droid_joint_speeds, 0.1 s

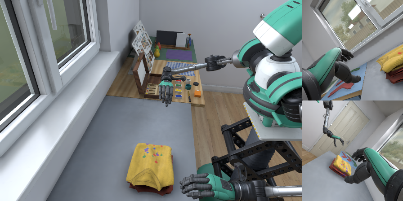R joints 54 46 -56 88 142 -60 -89, 484 -49 184, 0 70 -72, -8 71 70, 70, tips 15 4 125, 21 89 125, 4 89 125, -13 90 121, -28 91 109. L joints 65 109 -116 129 -79 -60 152, 386 417 151, 81 7 -59, -58 -5 -81, 70, tips 15 -4 124, 21 -89 126, 4 -89 125, -12 -89 122, -27 -90 109. Torso joints 235. Base. Camera 498 834 783, 7 -83 -56, -99 -11 4

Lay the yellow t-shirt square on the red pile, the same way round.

done
